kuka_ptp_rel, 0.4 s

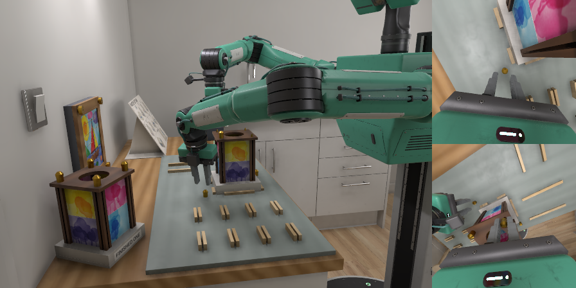R joints 118 40 -111 104 -71 83 -105, 565 -185 1030, 0 0 -100, -27 -96 0, 16. L joints 95 11 -107 76 111 -68 -61, 627 -47 872, -12 -20 -97, -87 50 0, 28. Torso joints 576. Base. Camera 688 881 1225, -11 -96 -25, -99 12 -3

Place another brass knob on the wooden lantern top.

R: PTP_REL {A1 -0.65, A2 0.23, A3 -0.24, A4 0.68, A5 -0.39, A6 -0.36, A7 0.40}
R: GRIP(0.0)
L: PTP_REL {A1 -0.03, A2 -0.01, A3 0.01, A4 -0.06, A5 0.01, A6 -0.01, A7 -0.05}
